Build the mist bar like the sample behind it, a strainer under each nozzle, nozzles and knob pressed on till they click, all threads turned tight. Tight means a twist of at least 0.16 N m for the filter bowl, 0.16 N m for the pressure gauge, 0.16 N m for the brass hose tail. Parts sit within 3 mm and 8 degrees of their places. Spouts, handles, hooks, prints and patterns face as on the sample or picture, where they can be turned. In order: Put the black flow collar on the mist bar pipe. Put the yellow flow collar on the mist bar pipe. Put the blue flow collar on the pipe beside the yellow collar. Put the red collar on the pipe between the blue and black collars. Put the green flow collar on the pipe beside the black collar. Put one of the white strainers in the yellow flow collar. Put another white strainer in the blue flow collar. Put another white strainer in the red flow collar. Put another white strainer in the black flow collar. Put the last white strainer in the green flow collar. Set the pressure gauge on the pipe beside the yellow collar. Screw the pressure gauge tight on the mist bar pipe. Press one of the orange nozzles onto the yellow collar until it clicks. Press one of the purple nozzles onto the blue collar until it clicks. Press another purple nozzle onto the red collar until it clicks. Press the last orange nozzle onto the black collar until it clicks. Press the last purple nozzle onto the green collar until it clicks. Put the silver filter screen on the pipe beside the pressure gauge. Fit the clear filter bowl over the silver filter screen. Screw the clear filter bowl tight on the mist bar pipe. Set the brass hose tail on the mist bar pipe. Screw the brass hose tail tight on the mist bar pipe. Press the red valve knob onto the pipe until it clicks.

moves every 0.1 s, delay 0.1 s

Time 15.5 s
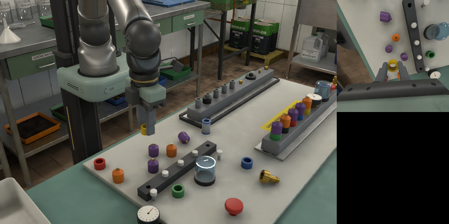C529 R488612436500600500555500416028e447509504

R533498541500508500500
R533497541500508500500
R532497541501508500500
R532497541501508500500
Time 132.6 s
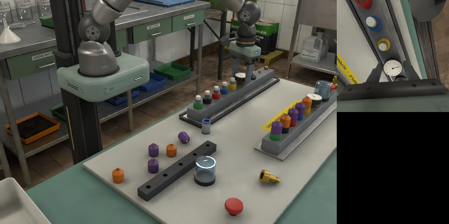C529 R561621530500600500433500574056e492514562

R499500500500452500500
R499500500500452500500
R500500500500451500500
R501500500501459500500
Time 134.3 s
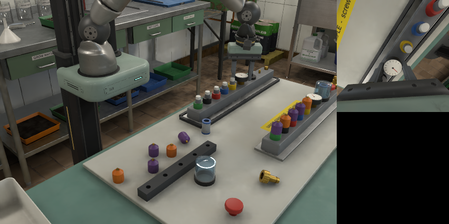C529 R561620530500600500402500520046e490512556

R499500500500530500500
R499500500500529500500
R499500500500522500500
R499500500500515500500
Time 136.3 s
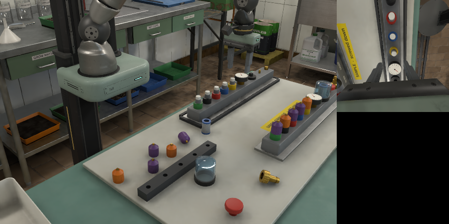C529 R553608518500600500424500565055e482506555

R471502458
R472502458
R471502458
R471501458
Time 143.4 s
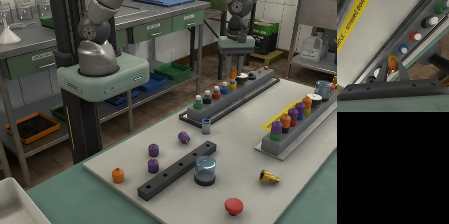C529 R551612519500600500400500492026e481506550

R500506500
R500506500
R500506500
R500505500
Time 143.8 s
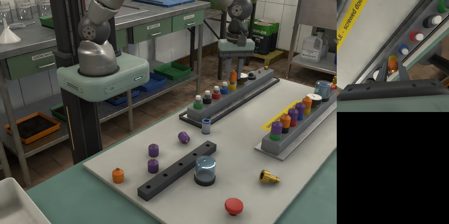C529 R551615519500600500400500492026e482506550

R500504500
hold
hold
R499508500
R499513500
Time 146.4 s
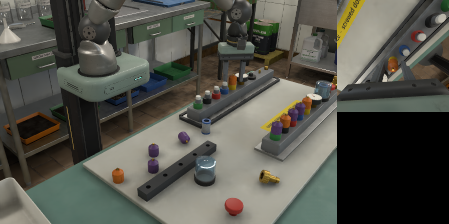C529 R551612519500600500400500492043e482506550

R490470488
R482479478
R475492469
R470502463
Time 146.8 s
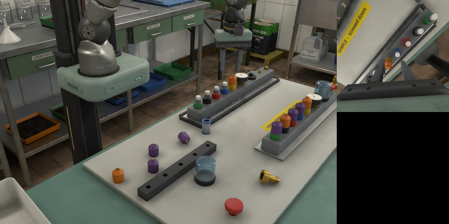C529 R542604507500600500400500492043e475502548

R468507460
R468508460
R469509461
R469509461
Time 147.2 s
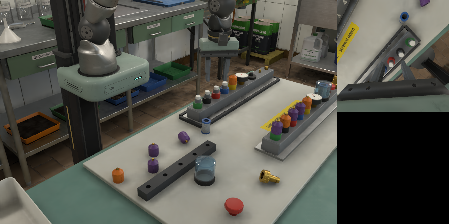C529 R529608490500600500400500492043e471501540

R468509461
R468509461
R469509461
R469508461
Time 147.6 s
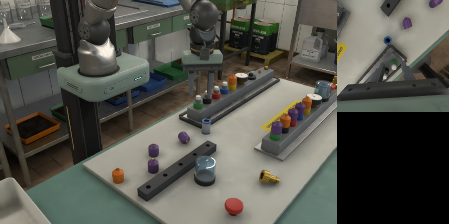C529 R517612474500600500400500492043e469503532

R469508461
R468509461
R468509461
R469508461
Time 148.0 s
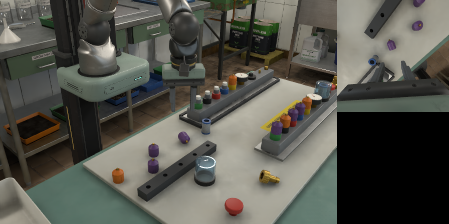C529 R501616454500600500400500492043e467506522

R469509461
R470510463
R473510467
R478510474
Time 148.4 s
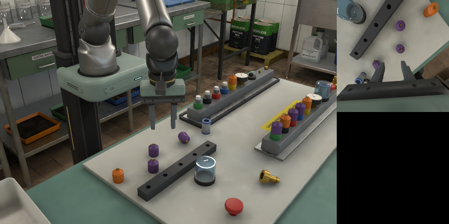C529 R490620440500600500400500492043e464511511

R487510484
R495508493
R499505498
hold
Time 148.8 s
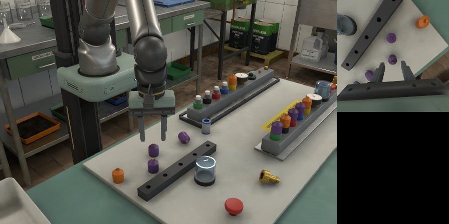C529 R487623435500600500400500492043e464514507

hold
R501505500
R501512500
R501518500
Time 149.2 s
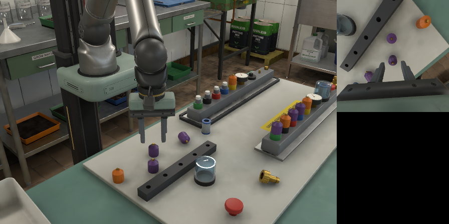C529 R487626435500600500400500492043e464515506

R500520500
R500517500
R500512500
R500505501
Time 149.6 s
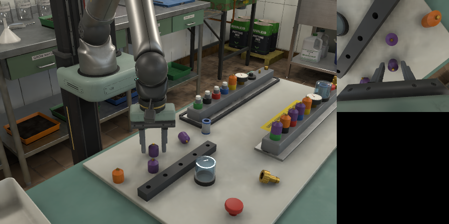C529 R487633435500600500400500492043e466518503

hold
R500500500
hold
R500500499500500500460
R500500499500500500460
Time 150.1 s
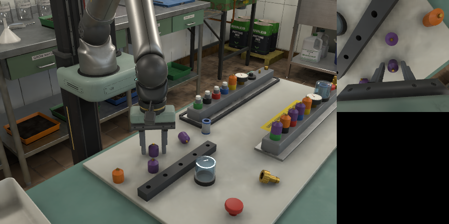C529 R487633435500600500400500492042e466518503

R500500500500500500472
hold
hold
hold
R500492500
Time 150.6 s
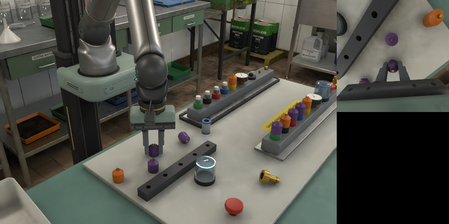C529 R487633435500600500400500492026e466518503

R500483501
R503469504
R508460510
R517460521
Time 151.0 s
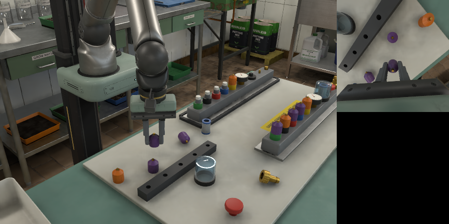C529 R489618439500600499400500492026e464512509

R523467530
R528476536
R531484540
R533491542
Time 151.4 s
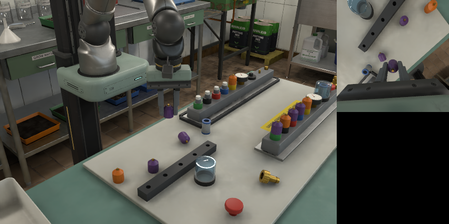C529 R502609455500600499400500492026e464504522

R534494542
R533495541
R533496542
R534496542
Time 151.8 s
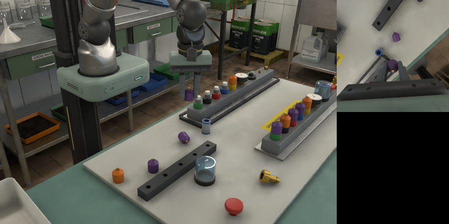C529 R515607472500600500400500492026e466501532

R534496543
R533496543
R533496542
R534497542
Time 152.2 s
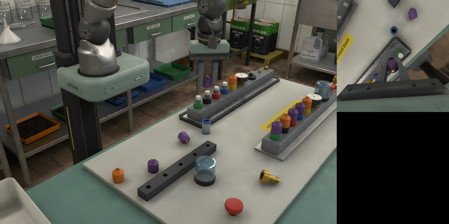C529 R529605491500600500400500492026e469500540

R533499542
R529506538
R525512531
R515514518
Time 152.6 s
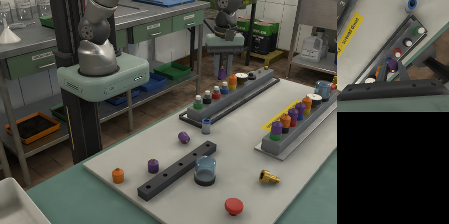C529 R543608509500600500400500492026e474502546

R506513507
R501508501
hold
hold
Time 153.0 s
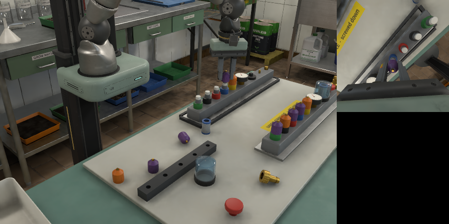C529 R543611510500600500400500492026e476503546

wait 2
R499502499
R499504499
R500505500
R500505501
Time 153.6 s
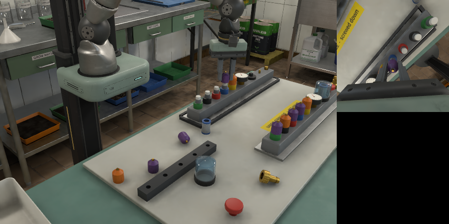C529 R543612510500600500400500492026e477504546

R500505500
R500506500
R500506500
R500505500
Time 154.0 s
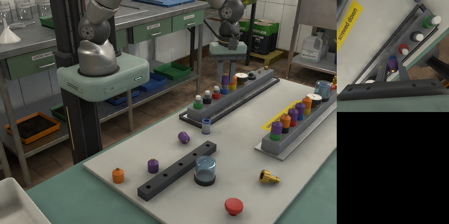C529 R543615510500600500400500492026e478504545

R500503500
hold
hold
R500507500
R500512500
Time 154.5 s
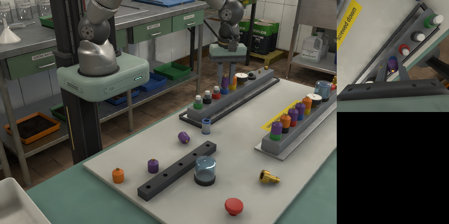C529 R543616510500600500400500492026e479505545

R500514500
R500515500
R500515500
R500511500
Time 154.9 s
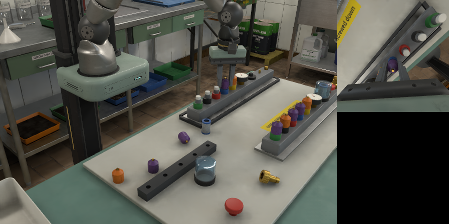C529 R543618510501600500400501492026e480505545

R500505500
R500500500
R500499500
R500498500
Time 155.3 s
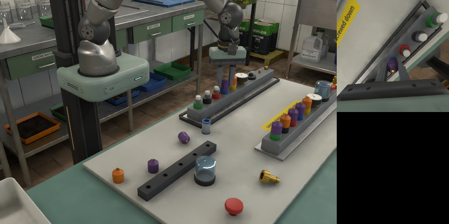C529 R543618510500600500400500492026e479505545

hold
hold
R500500500
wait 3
R500500500500500500517
hold
hold
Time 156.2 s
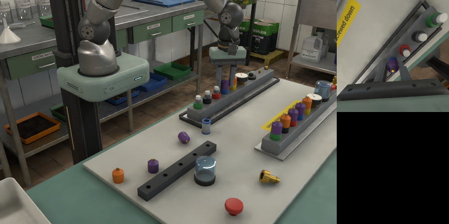C529 R543618510500600500400500492043e479505545

hold
R500494500
R500478500
R497468496
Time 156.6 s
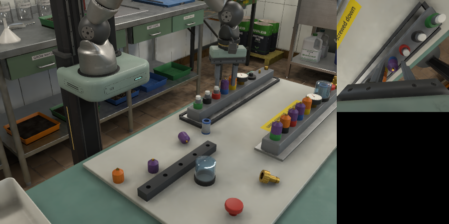C529 R543614510500600500400500492043e477504545

R491470487
R485479476
R478491466
R474502459
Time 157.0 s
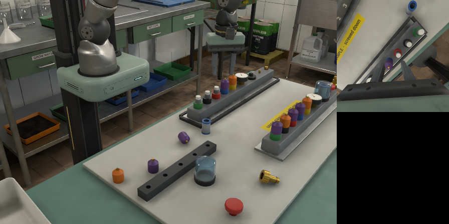C529 R536604497501600500400500492043e471501543

R472507456
R472508457
R473509458
R473509457
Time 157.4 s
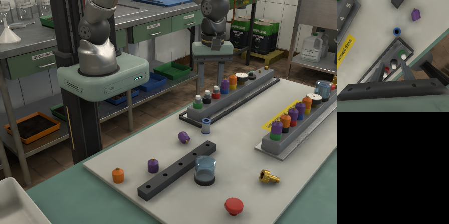C529 R525607480500600500400500492043e470502535

R473509457
R472509457
R473509457
R473508458
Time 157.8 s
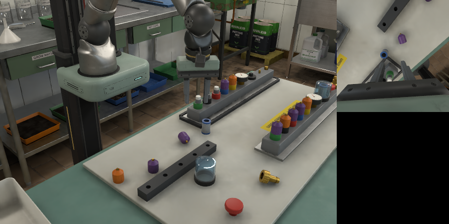C529 R513611461500600500400500492043e469506524

R473508457500500500500
R473509457
R472509457
R472509458
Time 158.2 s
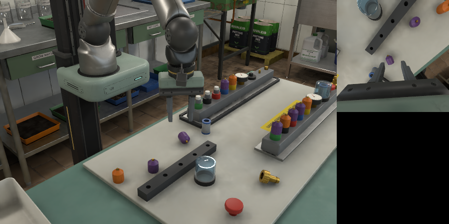C529 R500616439500600500400500492043e467512512

R473509458
R474510459
R476510462
R481511470
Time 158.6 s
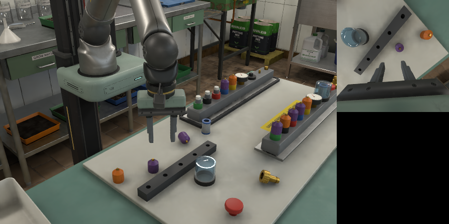C529 R490619423500600500400500492043e464520500

R489511483
R496508493
R499504498
hold
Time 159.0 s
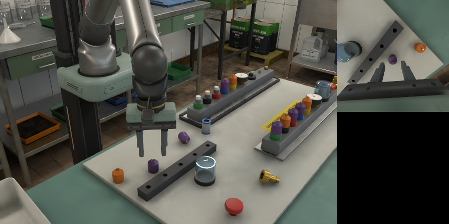C529 R487623418500600500400500492043e464524496

R500500500
hold
R500502500
R501507500
R501513500
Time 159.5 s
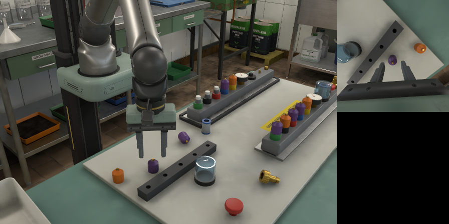C529 R487625418500600500400500492043e464525495

R501519500
R500520500
R500516500
R500509500
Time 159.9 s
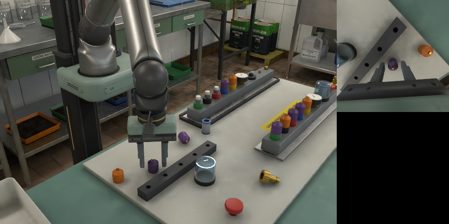C529 R488632418500600500400500492043e465528493

R500504500
hold
hold
R500500500500500500460
R500500500500500500460
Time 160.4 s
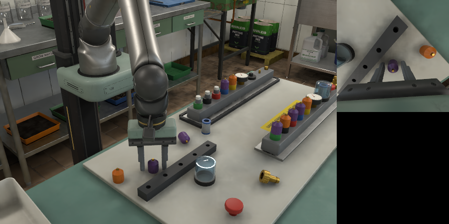C529 R488633418500600500400500492043e465528493

R500500500500500500465
hold
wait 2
R500492500
R501484502
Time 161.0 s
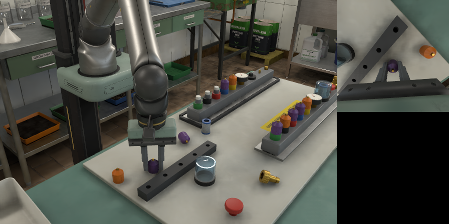C529 R488632418500600500400500492026e465528493

R508479513
R516478525
R522480536
R525483542
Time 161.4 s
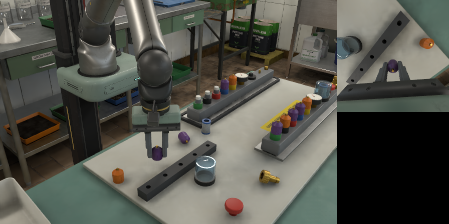C529 R493623428500600500400500492026e466519502

R526485544
R527485544
R527485544
R527485545
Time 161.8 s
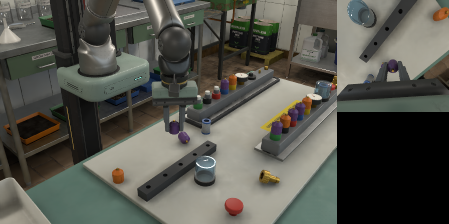C529 R504617446500600500400500492026e468510516

R526485545
R526485544
R527485544
R527485544
